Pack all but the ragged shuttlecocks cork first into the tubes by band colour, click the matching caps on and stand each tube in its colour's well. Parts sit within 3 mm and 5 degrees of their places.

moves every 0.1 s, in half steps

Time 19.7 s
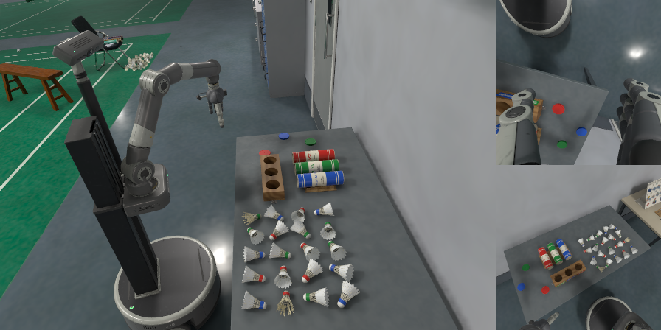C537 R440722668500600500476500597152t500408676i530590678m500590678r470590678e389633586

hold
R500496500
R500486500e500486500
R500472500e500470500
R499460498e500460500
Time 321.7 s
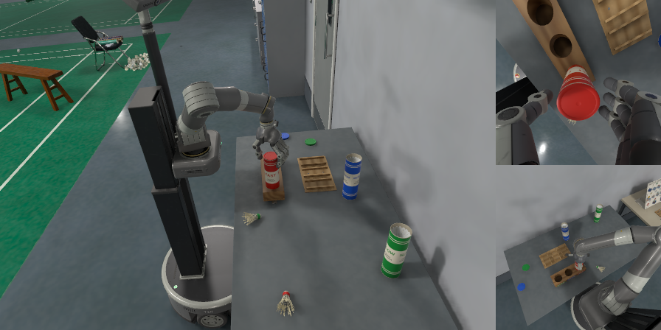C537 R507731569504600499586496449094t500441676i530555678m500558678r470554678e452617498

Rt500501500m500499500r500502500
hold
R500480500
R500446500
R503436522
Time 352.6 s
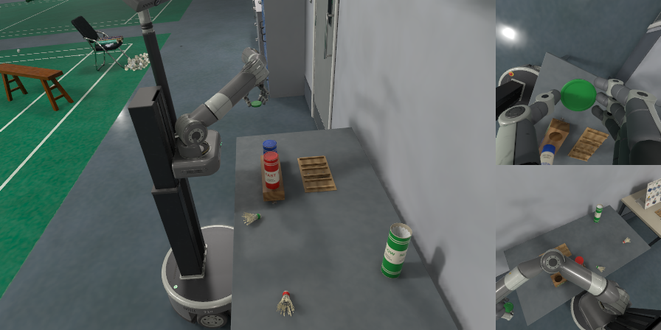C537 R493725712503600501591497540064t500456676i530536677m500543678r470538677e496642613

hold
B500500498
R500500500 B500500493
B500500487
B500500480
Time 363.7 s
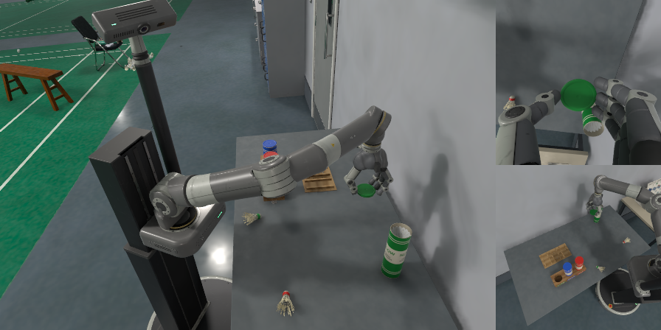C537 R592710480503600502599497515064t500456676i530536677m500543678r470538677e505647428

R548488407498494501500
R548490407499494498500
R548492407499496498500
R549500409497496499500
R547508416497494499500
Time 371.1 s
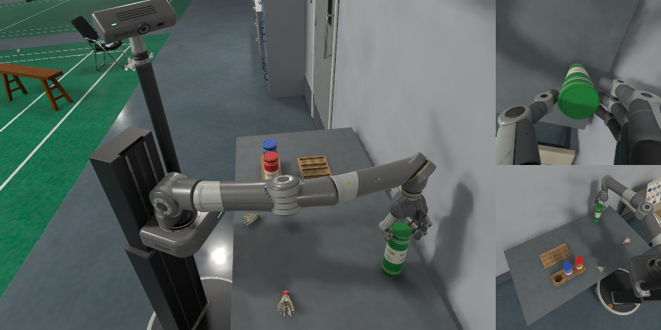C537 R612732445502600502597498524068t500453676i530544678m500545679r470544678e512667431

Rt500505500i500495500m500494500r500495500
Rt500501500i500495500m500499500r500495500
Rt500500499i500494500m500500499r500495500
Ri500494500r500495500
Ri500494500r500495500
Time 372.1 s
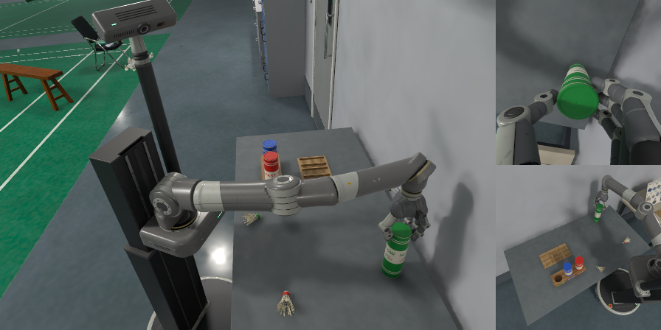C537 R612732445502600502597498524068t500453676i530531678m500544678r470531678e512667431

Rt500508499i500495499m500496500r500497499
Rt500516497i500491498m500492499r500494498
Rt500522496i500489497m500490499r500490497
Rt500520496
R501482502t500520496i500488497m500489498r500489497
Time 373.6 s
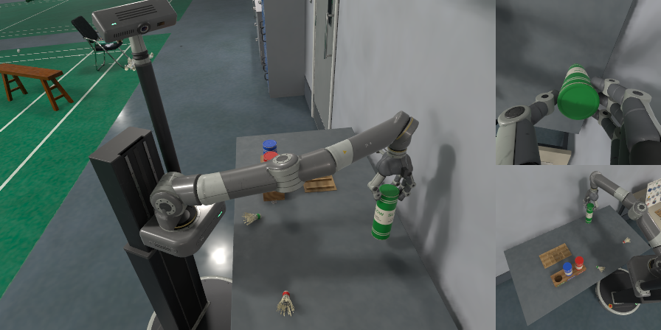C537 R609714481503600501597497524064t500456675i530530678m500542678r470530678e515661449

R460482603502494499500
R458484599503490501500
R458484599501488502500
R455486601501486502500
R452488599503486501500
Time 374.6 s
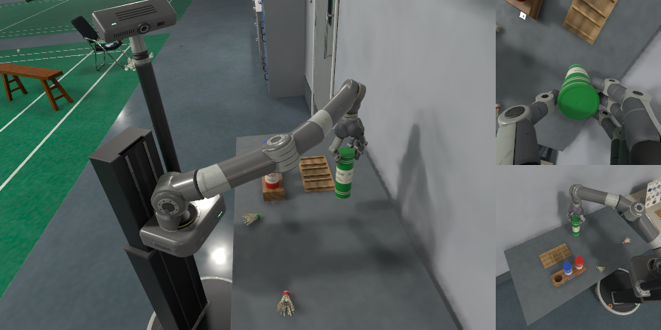C537 R583708536502600502588498547064t500456675i530530678m500542678r470530678e513652464

R444490596502486499500
R444492596503486501500
R446492593501486502500e491504558
R444494594500486500500e489502559
R441494593500484500500e487502560
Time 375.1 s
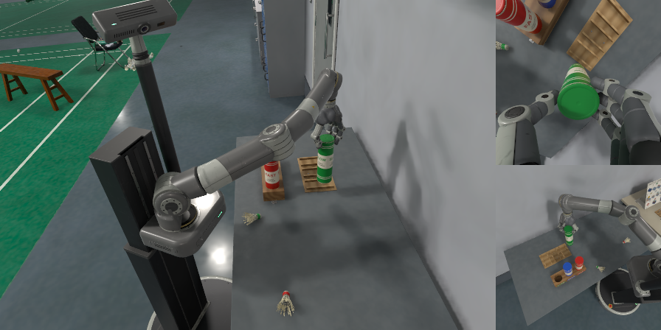C537 R567706562501600502581498559064t500456675i530530678m500542678r470530678e510652479

R439492591502484499500
R439496591502486499500
R439496591500486500500
R436496590500486500500
R434498589502486499500
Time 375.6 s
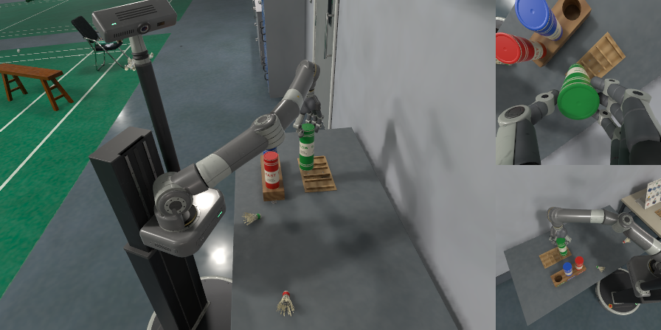C537 R550705587501600502572498569064t500456675i530530678m500542678r470530678e504652498

R433498587502486499500
R430500586500486500500
R428502585500484500500
R426504579502484499500
R424506573501486497500
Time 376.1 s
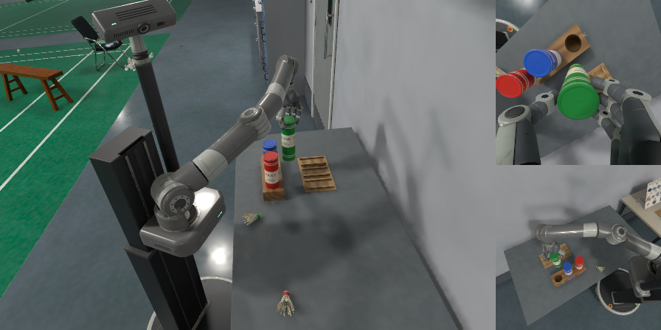C537 R530706610500600503561497579064t500456675i530530678m500542678r470530678e493654517

R417512565499486498500
R411518554500486500500
R430528531502488499500
R455534505502490499500
R477526495
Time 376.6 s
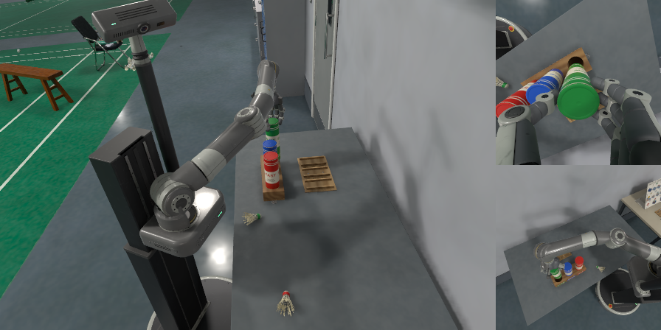C537 R512713619501600503552497585064t500456675i530530678m500542678r470530678e489656523

R490512497501498502500
hold
R499500498
hold
hold
hold
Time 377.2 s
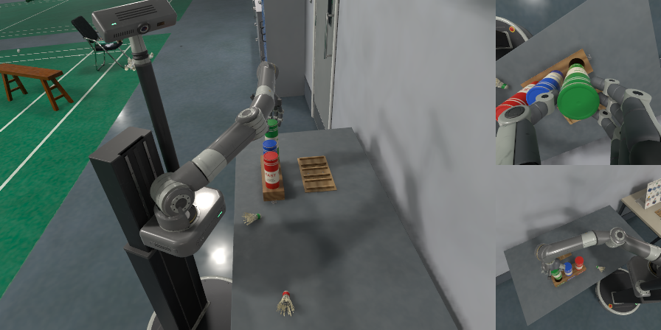C537 R511714619500600503552497586064t500456675i530530678m500542678r470530678e490656521

hold
hold
R499498498
hold
R499498498
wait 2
R489502506
R481504511
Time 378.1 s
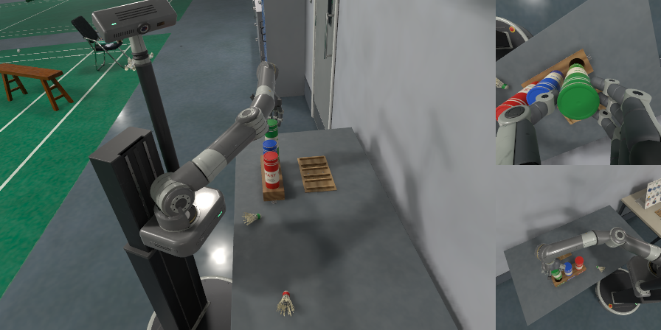C537 R510714620500600503552497586064t500456675i530530678m500542678r470530678e490656521

R479506512
R486506507
R493506505
R496506501
R498508501
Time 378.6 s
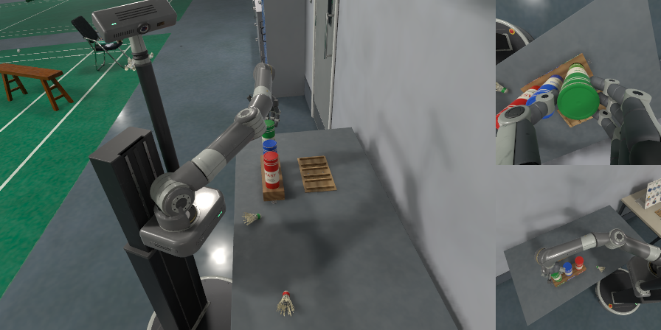C537 R507716622500600503552497586064t500456675i530530678m500542678r470530678e489657523

R499508498
R499508498e506512498
R499508498
hold
R500500500
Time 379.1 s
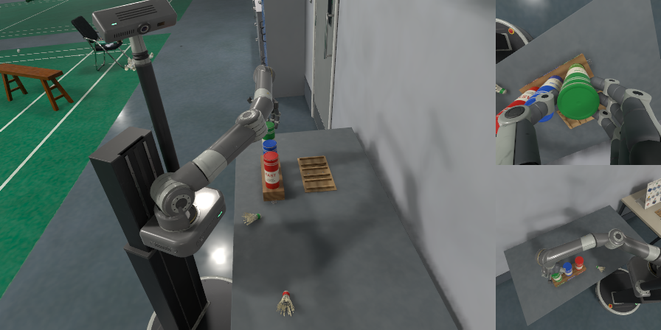C537 R507719622500600503552497586064t500456675i530530678m500542678r470530678e490659523

hold
hold
R499516498
R499534498
R501542497i500489498m500488498r500490498
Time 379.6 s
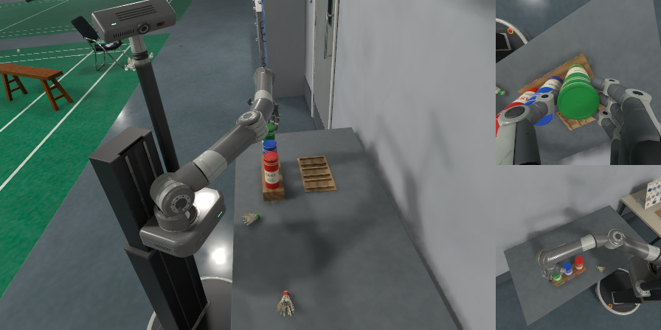C537 R507722622500600503552497586064t500456675i530530678m500542678r470530678e490661522

R501540497502500499500
R499530496
R499522496
R499514498
R500508500
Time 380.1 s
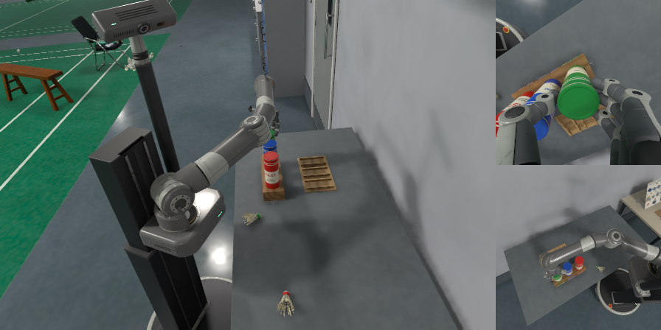C537 R507730621501600504552496586064t500456675i530530678m500542678r470530678e493664521

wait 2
R500506500t500510499i500495499m500494499r500495499
Rt500501500i500499500m500499500r500499500
Rt500498500i500502500m500502500r500502500
Rt500497500i500503500m500503500r500503500
Rt500497500i500504500m500504500r500504500
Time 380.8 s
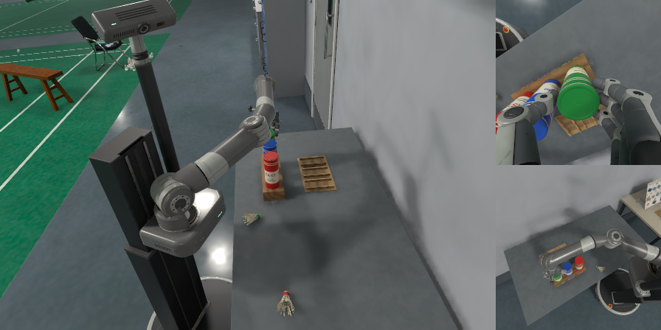C537 R507731621501600504552496586068t500453675i530532679m500544678r470532678e493664521

Rt500492500i500512500m500508500r500512500
R499498498t500486500i500522499m500513500r500522499
Rt500490500m500509500r500519500
Rt500496500i500512499m500503500
Rt500501500i500504500
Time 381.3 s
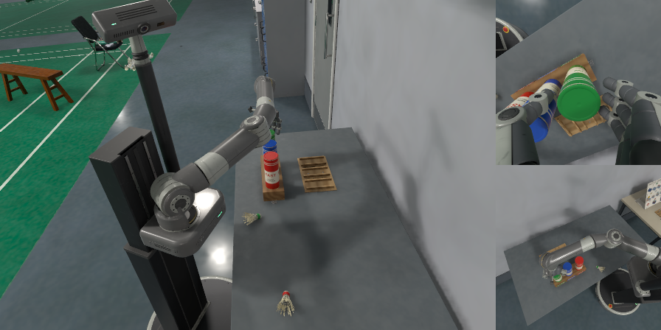C537 R507731621501600504552496586090t500442676i530553678m500556678r470553678e493664521

Rr500501500
hold
R500482500
R500452500
R499424498
R499408498
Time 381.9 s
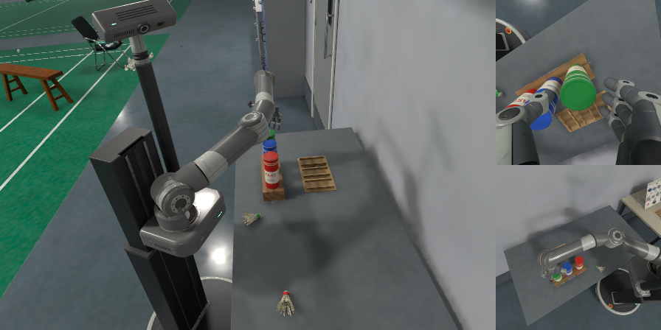C537 R507721621501600504552496586088t500443676i530554678m500555678r470554678e491660521

R498408501
R498416501
R500442500
R500474500
hold
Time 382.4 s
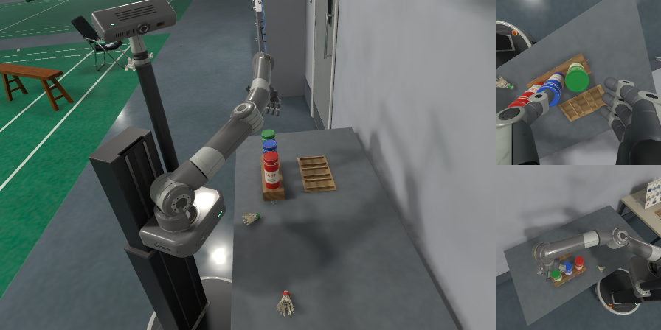C537 R507703621501600504552496586088t500443676i530554678m500555678r470554678e486651523

hold
hold
R499500498
hold
hold
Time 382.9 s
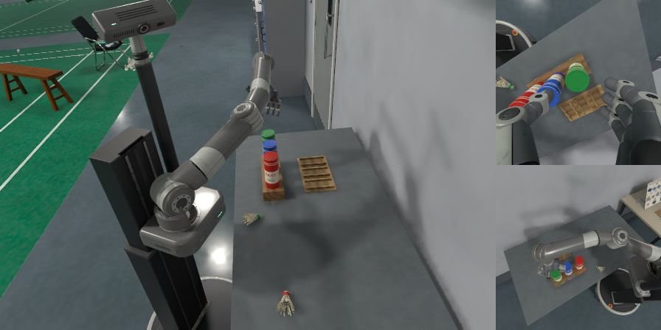C537 R507703621501600504552496586088t500443676i530554678m500555678r470554678e486652523

hold
hold
hold
hold
hold
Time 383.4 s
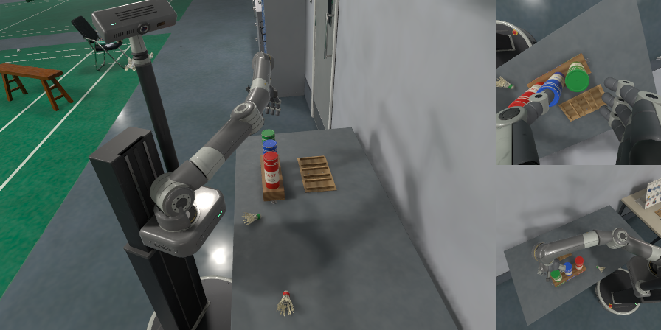C537 R507703621501600504552496586088t500443676i530554678m500555678r470554678e486652523

done
